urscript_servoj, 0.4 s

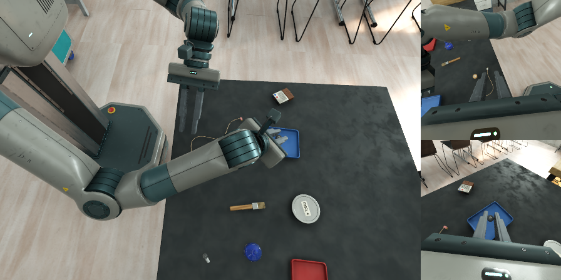R joints 43 23 -27 85 -127 68 -18, 806 -148 873, 54 51 -67, 69 -73 0, 19. L joints 54 10 -58 102 -109 74 -19, 533 -187 927, -5 -71 -70, -100 7 0, 23. Torso joints 691. Camera 620 -457 1466, -3 41 -91, 99 13 2
servoj([0.7527, 0.4010, -0.4715, 1.4756, -2.2138, 1.1955, -0.3226]) # right
rq_move(218) # right
servoj([0.9504, 0.1664, -1.0100, 1.7780, -1.9024, 1.2982, -0.3260]) # left
rq_move(210) # left
set_torso([0.691])

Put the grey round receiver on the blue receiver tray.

servoj([0.7412, 0.3879, -0.4688, 1.4669, -2.2412, 1.1796, -0.3125]) # right
rq_move(254) # right
servoj([0.9500, 0.1663, -1.0102, 1.7765, -1.9017, 1.2979, -0.3275]) # left
